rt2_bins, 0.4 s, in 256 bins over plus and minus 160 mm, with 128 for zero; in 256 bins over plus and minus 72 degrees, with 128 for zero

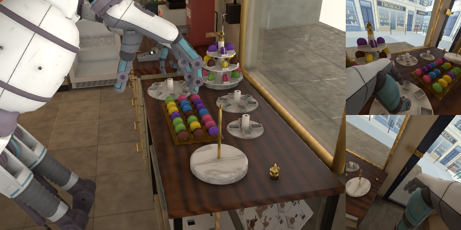R 503 -548 1303, -1 0 -100, 100 1 -1, 119, tips 21 -14 152, 30 130 154, 6 130 155. L 536 408 958, -9 -57 -82, -99 17 -1, 27, tips 22 -25 153, 22 -91 155, 9 -54 93. Base. Camera 532 -1166 1563, 0 88 -47, 100 -2 -4

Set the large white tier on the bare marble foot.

0 128 128 128 128 128 128 0 128 128 128 128 128 128 128 128 128 124 130 101 128 128 128 196 128 128 128 128 128 128 128 128 128 128 128 128
